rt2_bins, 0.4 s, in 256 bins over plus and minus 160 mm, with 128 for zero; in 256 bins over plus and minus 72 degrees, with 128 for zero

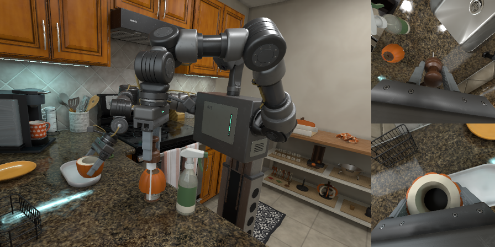R 669 -184 90, 64 3 -77, 5 -100 0, 99. L 588 214 288, 0 0 -100, 76 65 0, 41. Base. Camera 810 639 480, -59 -77 -23, -80 59 8

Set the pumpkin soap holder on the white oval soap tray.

0 138 91 101 128 128 128 58 128 128 128 128 128 128 182 128 128 128
